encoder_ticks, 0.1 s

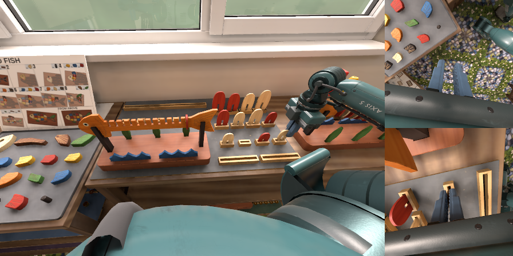R joints 122 108 -118 113 -98 96 -63, 286 -513 788, 0 0 -100, -94 34 0, 5. L joints 115 70 -83 117 113 -113 -15, 343 310 990, 1 1 -100, -92 -39 -1, 17. Torso joints 243. Base. Head -24 45. Camera 104 -33 1173, 65 -29 -71, -41 -91 0
3433,3278,706,3335,935,3139,1329,5,3359,2846,1109,3381,3329,760,1877,17,243,0,0,2048,1775,2559

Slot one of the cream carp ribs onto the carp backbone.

3460,3264,769,3337,971,3224,1266,5,3360,2846,1109,3380,3330,759,1878,17,242,0,0,2048,1776,2559
